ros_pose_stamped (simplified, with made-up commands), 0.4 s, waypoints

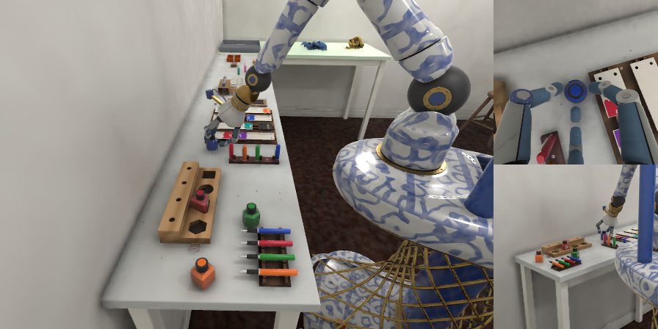R 621 34 48, 56 8 -83, -28 -92 -28, 46, tips 0 -31 147, 27 15 147, -27 15 146. Base. Camera 193 695 471, 35 -75 -56, -90 -43 2
pose: {position: {x: 0.6212, y: 0.0337, z: 0.0480}, orientation: {x: -0.939, y: 0.179, z: -0.278, w: 0.098}}
gripper: {position: 0.0456}
thumb: {thumb_x: 0.0000, thumb_y: -0.0305, thumb_z: 0.1467}
index: {index_x: 0.0268, index_y: 0.0154, index_z: 0.1467}
middle: {middle_x: -0.0268, middle_y: 0.0153, middle_z: 0.1463}
base: {forward: 0.0000, left: 0.0000, turn_left: 0.000}

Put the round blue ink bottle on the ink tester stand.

pose: {position: {x: 0.6213, y: 0.0340, z: 0.0479}, orientation: {x: -0.939, y: 0.179, z: -0.278, w: 0.098}}
gripper: {position: 0.0304}
thumb: {thumb_x: 0.0000, thumb_y: -0.0175, thumb_z: 0.1467}
index: {index_x: 0.0178, index_y: 0.0104, index_z: 0.1477}
middle: {middle_x: -0.0269, middle_y: 0.0158, middle_z: 0.1464}
base: {forward: -0.0001, left: -0.0001, turn_left: 0.000}
